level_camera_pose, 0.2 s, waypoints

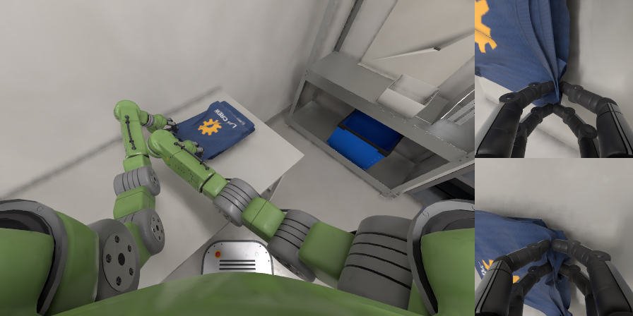R -188 658 425, 23 88 41, -72 44 -54, 0, tips 18 -10 144, 18 5 143, -18 9 145, -18 -9 144. L -329 657 575, 32 85 41, -68 51 -53, 3, tips 18 14 146, 18 -5 145, -18 -6 147, -18 4 147. Base. Head 0 58. Camera 719, 0 85 53, 100 0 0
R453665356523588541428544446000t500500500i500500500m500500500r500500500 L418664394532585541432551447003t500500500i500500500m500500500r500500500 B500500500 E500500

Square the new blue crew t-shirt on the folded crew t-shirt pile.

Rt501526484i500467476m500462473r500538473 L418665394532586541432551447000t500482491i500523486m500530481r500469480
